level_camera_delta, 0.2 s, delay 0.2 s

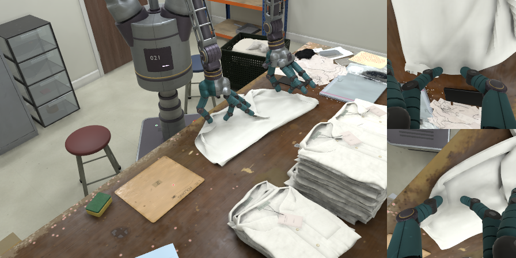R 17 1048 1488, 3 100 -1, 99 -3 11, 52, tips 0 -41 231, 37 164 207, 0 39 235, -37 164 207. L 392 1049 1714, 17 97 -19, -63 25 73, 52, tips 0 41 231, 37 -164 206, 0 -39 234, -37 -164 207. Camera 1851, -6 60 80, 99 10 0

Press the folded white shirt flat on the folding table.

R501491500500500500499t500499500i500499500m500500500r500500500 L500501500500500500502t500503501i500500500m500500500r500501500
